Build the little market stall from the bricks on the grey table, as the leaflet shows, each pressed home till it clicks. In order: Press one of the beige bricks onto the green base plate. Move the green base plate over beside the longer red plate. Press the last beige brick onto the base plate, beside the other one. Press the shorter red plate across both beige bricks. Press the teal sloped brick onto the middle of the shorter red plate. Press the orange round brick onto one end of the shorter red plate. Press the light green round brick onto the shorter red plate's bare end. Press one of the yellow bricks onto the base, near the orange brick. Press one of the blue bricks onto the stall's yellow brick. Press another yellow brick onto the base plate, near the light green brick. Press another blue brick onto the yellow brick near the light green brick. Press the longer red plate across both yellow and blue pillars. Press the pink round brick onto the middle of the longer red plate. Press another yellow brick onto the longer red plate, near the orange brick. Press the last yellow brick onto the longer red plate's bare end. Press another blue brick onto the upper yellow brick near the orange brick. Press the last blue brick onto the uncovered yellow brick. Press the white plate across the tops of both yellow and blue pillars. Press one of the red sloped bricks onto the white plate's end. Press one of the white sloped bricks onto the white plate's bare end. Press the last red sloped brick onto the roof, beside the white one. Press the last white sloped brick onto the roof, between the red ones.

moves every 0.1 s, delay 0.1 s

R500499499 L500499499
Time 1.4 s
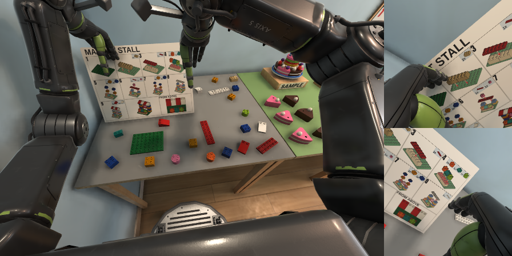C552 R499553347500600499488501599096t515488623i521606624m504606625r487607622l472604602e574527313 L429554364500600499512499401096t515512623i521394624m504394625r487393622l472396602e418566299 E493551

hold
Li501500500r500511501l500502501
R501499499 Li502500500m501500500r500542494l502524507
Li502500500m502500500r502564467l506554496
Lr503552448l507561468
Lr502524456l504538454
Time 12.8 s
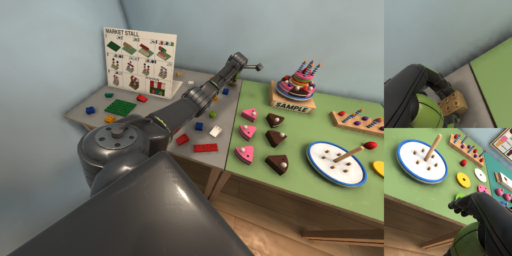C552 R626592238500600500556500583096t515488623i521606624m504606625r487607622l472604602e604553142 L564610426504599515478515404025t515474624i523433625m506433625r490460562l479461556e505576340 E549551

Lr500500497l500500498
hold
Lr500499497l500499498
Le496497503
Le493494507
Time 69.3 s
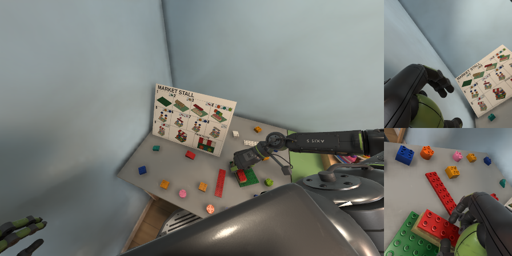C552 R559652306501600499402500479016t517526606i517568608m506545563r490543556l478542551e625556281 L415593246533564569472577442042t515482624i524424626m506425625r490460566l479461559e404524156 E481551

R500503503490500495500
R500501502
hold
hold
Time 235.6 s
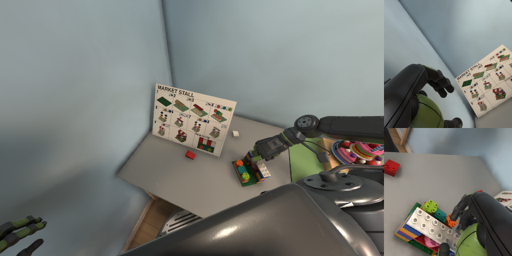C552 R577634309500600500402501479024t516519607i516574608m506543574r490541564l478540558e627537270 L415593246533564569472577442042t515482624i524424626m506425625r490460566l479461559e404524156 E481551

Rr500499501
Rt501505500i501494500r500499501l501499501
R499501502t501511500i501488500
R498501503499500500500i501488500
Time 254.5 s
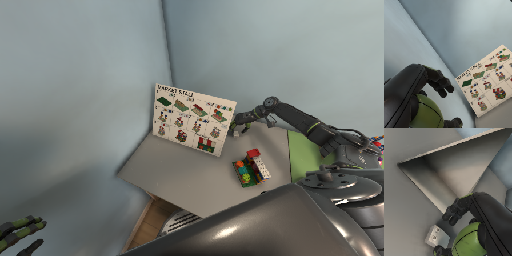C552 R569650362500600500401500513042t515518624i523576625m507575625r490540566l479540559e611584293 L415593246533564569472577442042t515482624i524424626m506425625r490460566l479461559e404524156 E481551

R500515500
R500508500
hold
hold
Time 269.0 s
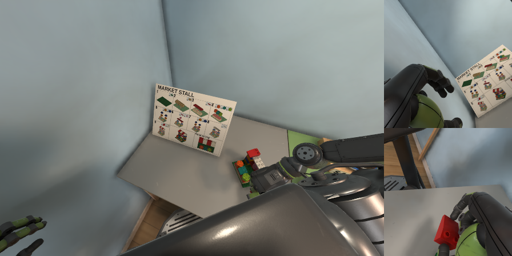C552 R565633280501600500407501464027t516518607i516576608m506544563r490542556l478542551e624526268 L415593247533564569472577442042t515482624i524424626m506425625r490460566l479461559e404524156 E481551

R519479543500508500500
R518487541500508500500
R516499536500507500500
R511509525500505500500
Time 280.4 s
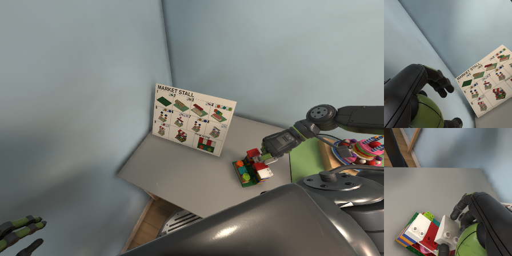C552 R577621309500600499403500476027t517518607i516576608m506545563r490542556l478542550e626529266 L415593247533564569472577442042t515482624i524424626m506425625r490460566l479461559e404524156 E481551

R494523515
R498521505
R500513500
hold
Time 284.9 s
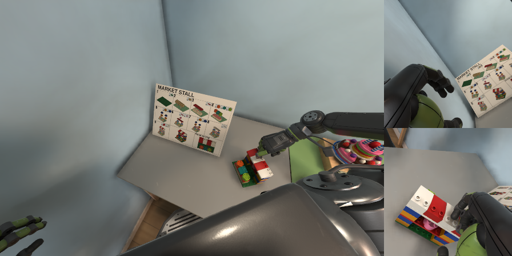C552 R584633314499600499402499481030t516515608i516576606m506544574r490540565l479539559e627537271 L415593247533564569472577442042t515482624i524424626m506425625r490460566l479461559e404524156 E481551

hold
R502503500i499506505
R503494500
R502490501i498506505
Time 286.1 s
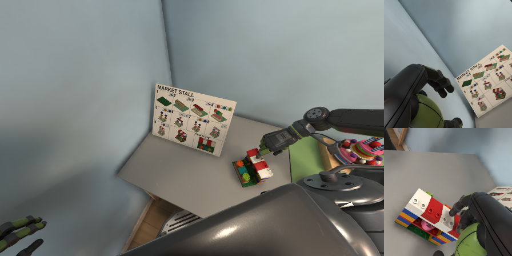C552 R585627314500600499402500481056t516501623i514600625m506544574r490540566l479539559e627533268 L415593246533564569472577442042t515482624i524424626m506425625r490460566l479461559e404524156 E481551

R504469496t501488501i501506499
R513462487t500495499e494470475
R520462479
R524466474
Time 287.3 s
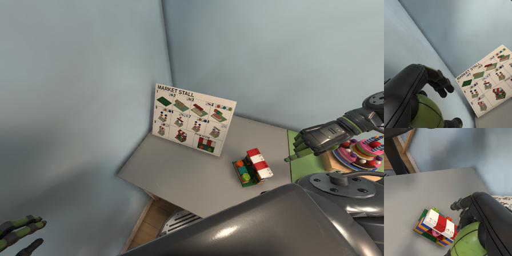C552 R598602300500600499402499481073t515487623i515606624m506544574r490540566l479539559e622518245 L415592247533564569472577442042t515482624i524424626m506425625r490460566l479461559e404524156 E481551

hold
hold
hold
hold
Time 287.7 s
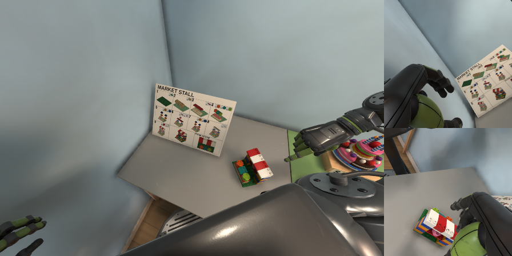C552 R598602300500600499402500481073t515487623i515606624m506544574r490540566l479539559e622518245 L415592247533564569472577442042t515482624i524424626m506425625r490460566l479461559e404524156 E481551

hold
hold
hold
hold
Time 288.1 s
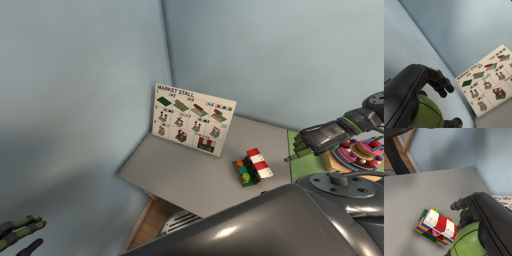C552 R598602300500600499402500481073t515487623i515606624m506544574r490540566l479539559e622518245 L415592247533564569472577442042t515482624i524424626m506425625r490460566l479461559e404524156 E481551

done
